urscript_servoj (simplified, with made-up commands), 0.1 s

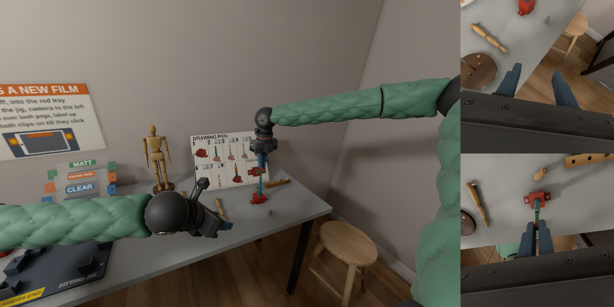R joints -36 119 33 112 109 -76 36, 684 -450 199, 0 0 -100, 0 -100 0, 6. L joints 87 26 -88 136 -128 58 51, 504 -182 157, 28 -69 -67, -93 -37 0, 51. Torso joints 543. Camera 145 -43 556, 82 -39 -41, -42 -91 0
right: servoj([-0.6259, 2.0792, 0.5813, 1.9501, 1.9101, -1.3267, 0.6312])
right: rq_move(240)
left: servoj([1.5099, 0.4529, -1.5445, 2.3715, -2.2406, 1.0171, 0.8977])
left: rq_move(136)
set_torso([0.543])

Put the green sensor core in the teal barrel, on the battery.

right: servoj([-0.6378, 2.0791, 0.5752, 1.9546, 1.8994, -1.3089, 0.6352])
right: rq_move(254)
